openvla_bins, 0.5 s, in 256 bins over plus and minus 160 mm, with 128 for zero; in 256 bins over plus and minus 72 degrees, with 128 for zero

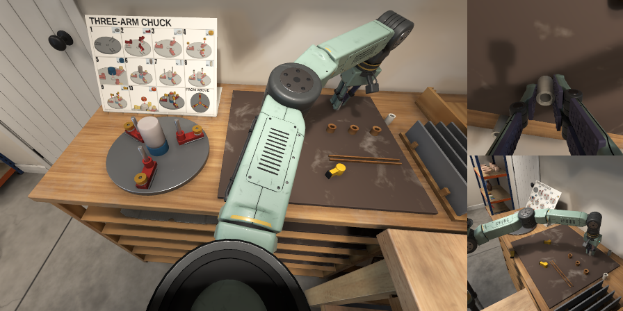R 378 -194 716, -3 47 88, -99 13 -11, 20. Camera 1337, 0 -63 -78

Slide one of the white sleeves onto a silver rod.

97 122 100 128 127 127 25
